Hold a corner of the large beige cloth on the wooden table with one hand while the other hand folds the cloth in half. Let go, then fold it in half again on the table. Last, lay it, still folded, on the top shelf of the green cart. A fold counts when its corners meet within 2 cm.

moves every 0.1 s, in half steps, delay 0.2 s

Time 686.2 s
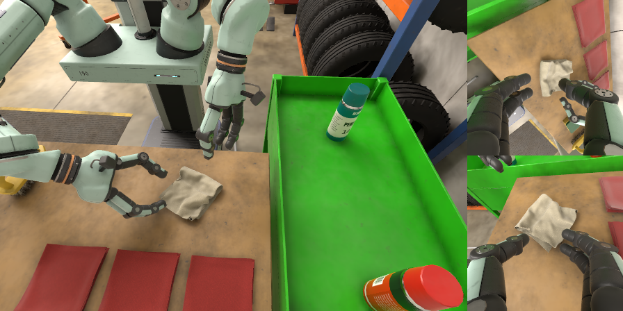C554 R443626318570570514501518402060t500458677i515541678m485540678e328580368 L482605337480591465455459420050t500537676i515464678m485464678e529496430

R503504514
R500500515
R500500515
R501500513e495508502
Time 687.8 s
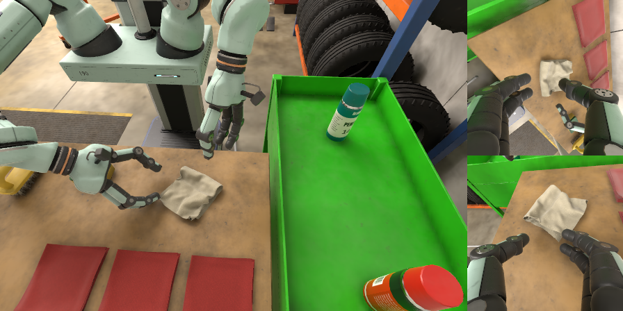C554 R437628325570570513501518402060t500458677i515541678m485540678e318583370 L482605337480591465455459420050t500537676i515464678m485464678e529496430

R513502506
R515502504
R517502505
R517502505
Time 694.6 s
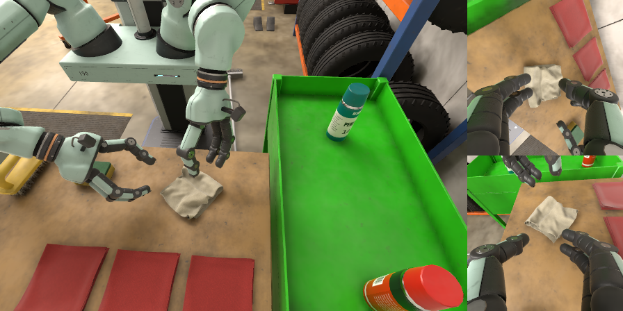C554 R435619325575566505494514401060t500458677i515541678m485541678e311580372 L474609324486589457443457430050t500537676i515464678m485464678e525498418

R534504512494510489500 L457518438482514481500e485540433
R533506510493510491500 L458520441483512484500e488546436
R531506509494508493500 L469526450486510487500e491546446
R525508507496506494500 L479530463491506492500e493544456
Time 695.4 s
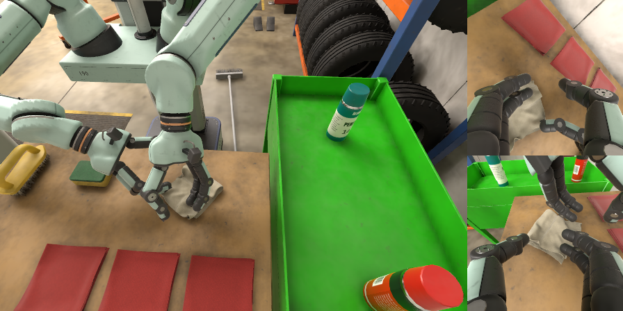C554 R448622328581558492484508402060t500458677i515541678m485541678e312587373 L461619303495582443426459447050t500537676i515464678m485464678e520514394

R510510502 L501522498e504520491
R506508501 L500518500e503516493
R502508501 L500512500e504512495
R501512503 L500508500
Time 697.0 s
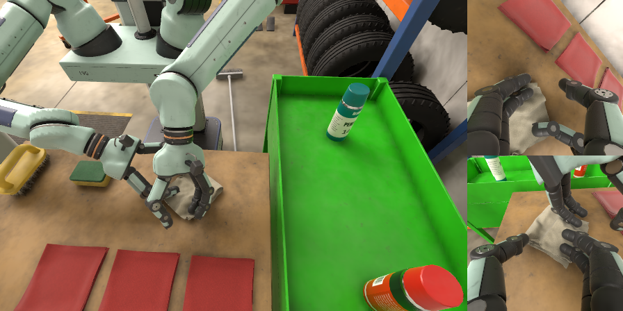C554 R451628329581557492484508402060t500458677i515541678m485540678e315591374 L461627302495582443426459447050t500537676i515464678m485466678e521521390

R492502508
R492504509
R492504509e489508506
R492502509e489506506
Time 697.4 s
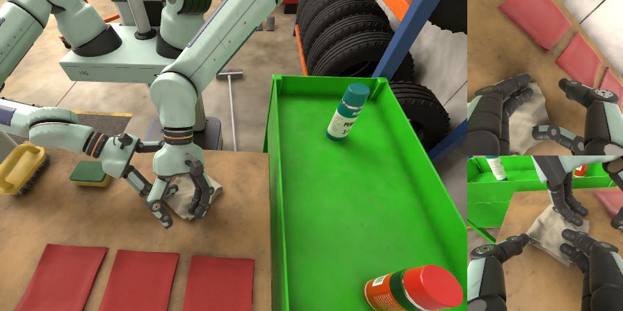C554 R450628330582557492484508402060t500458677i515541678m485541679e313591374 L461627302495582443426459447050t500537676i515464678m485466678e521521390

R491502511e489504506 Lm500494502
R492504509m500498499
R492504509
R492504508m500497499
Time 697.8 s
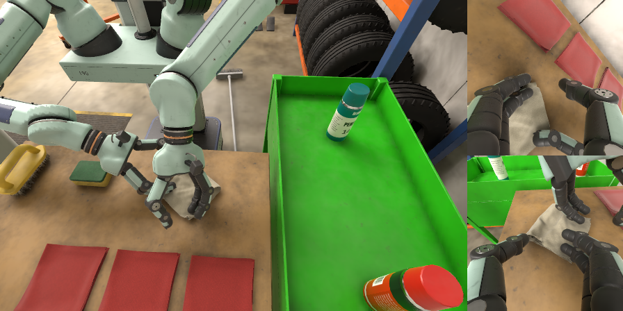C554 R448628332582557491484508402060t500458677i515541678m485542679e311592375 L461627302495582443426458447050t500537676i515464678m485465678e521521390

hold
R497504503m500496499 L503504499m500494501
Rm500495500
Rm500495500
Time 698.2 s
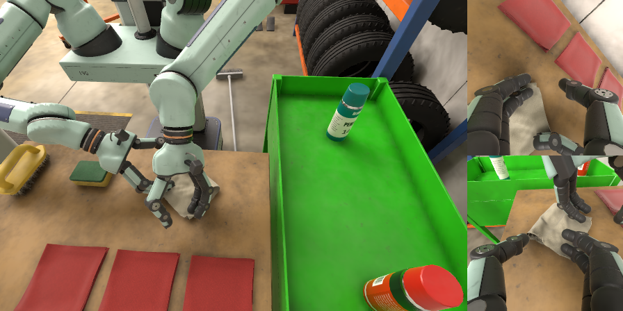C554 R448628333582557491484507401061t500458677i515541678m485543678e310592376 L461626302495582443426458447050t500537676i515464678m485465678e521521390

hold
R499502502m500495499
R500500500 Lm500493501
R500494500m500495499
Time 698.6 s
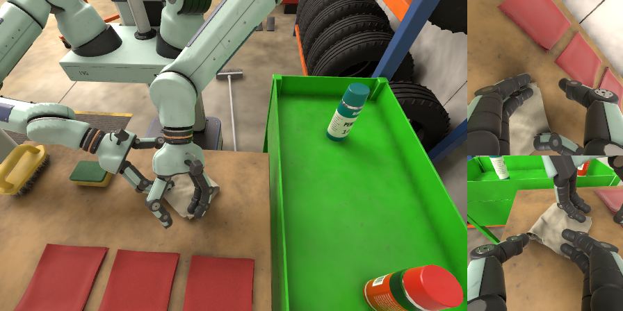C554 R447628333582557491484507401060t500458677i515541678m485542678e310592376 L461627302495582443426458447050t500537676i515464678m485465678e521521390

R501484498
R500476496
R491474490m500502501 L502502501
R477476483 L502498501
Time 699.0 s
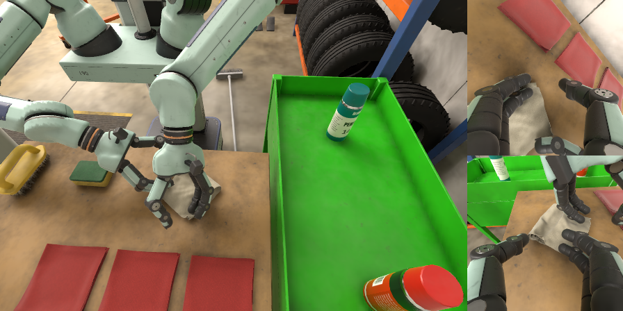C554 R447626333581557492484508402058t500458677i515541678m485537677e310590375 L461626302495582443426459447050t500537676i515464678m485465678e521521390

R459480478m500503501 L500490500
R447484475m500502500e468500514 L500482500
R444486474e470504515 L500472504
R447488475e471506516 L501466509m500504499
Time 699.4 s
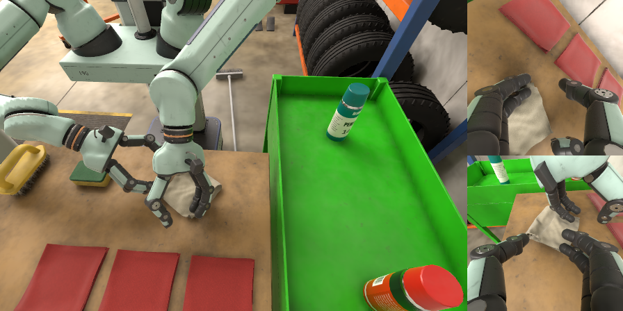C554 R441622329581558492484508402059t500458677i515541678m485540678e307587376 L461625302495582443426459447053t500537676i515464678m485460679e521520390

R462490482e480500511 L500462515m500505499
R477496488 L502464520m500505499
R490498493 L502472520
R496500498 L503482514
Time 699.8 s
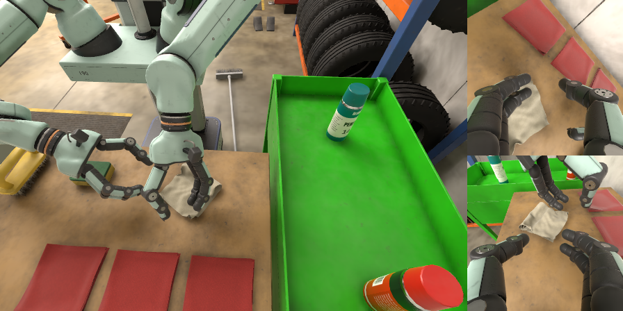C554 R432619325582557492484508402060t500458677i515541678m485541678e301588378 L461619304495582442426458447052t500537676i515464678m485462678e520514394

L499490506
hold
hold
hold
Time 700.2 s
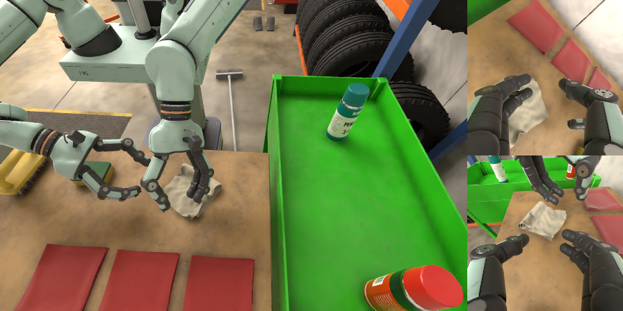C554 R431619324581557492484508402060t500458677i515541678m485541678e300587379 L462615307495582442426458447051t500537676i515464678m485464678e520509397

R495498507 L502500505504500500500t500499500i500502500m500502500
R490494518 L506500511511498500500t500496500i500505500m500505500
R482490532 L508498521517496501500
R477486543 L510500528524494499500t500499500i500501500m500500501e489484506
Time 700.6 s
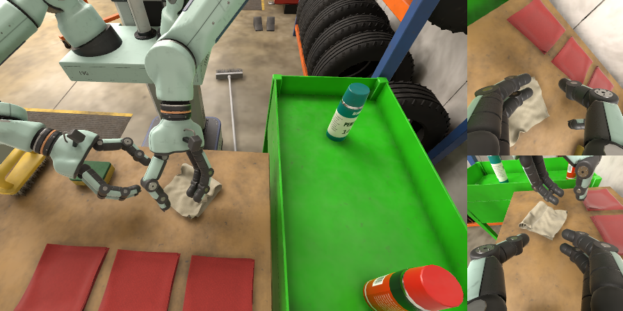C554 R430619325581557492484508402060t500458677i515541678m485541678e300587379 L462615308495583444426460446049t500537676i515465678m485465678e519509397

R472484549 L512500533529492499500t500495499i500504499m500504499
R471484553 L511500535532492501500t500499500i500501500m500502500
R472484551 L512502538532490501500t500499500i500502500m500503499
R475486548 L514506539532490501500t500494499i500505499m500506499
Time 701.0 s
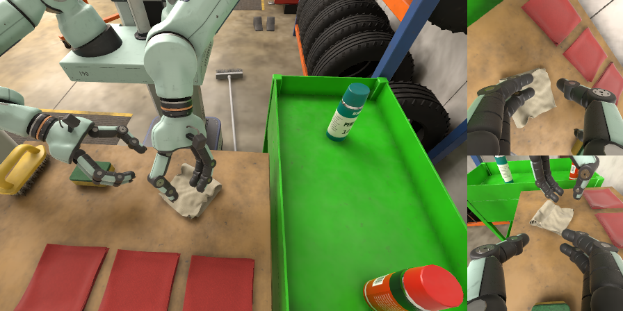C554 R425616334581557491484508402060t500458677i515541678m485541678e292585383 L464615314498591459429470436040t500532676i515470678m485469678e517505398

R482488536e474498519 L513512540532490501500t500500501i500499500m500499500
R488492523 L515516541532490501500
R493496510 L513522540530490500500t500503501i500497501
R498500504 L514524539527490498500
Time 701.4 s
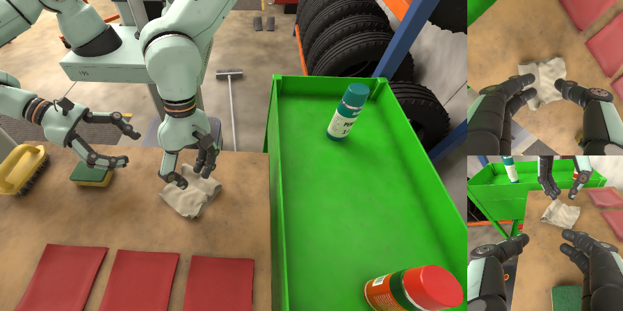C554 R421613343581557491484508402060t500458677i515541678m485541678e285582388 L467616322499598478434483427034t500529676i515472677m485473677e516505398

L511522531520492498500
L507514520513494499500
L504506511509496499500
hold
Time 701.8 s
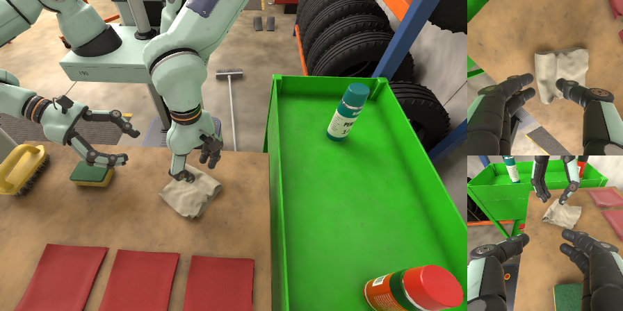C554 R420613344581557492484508402060t500458677i515541678m485541678e284582388 L469621330499600496439497421040t500532677i515469678m485470678e516508395

L500500500
hold
L500502500
L499510502
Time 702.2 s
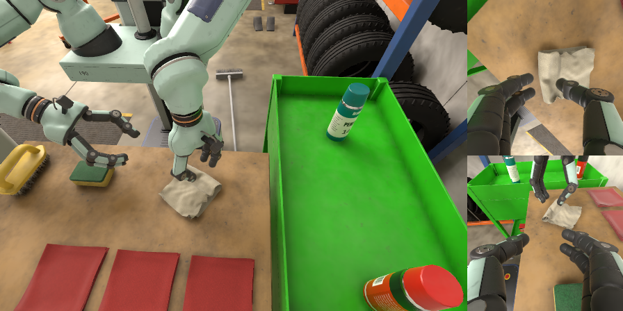C554 R420613344581557492484508402060t500458677i515541678m485541678e284582388 L470622332500600500441500420040t500532677i515469678m485469678e516508394

L500518504
L501528507e509518493
L501536507
L499534506
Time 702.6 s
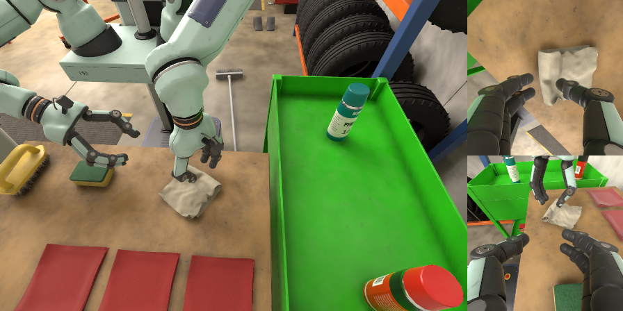C554 R420613344581557492484508402060t500458677i515541678m485541678e284582388 L470624332500600500441500420040t500532677i515469678m485469678e516509393

L500526504
L499516502
L502510501
L500504500
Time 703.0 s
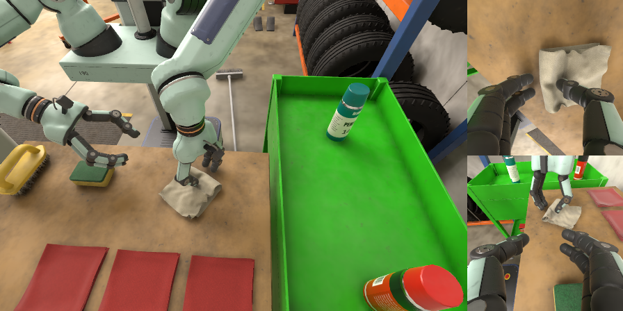C554 R420613344581557492484508402060t500458677i515541678m485541678e284582388 L470631333500600500441500420040t500532677i515469678m485469678e517513391

hold
hold
L499502497t500499500i500502500m500501500
L497502497t500495500i500505500m500504500
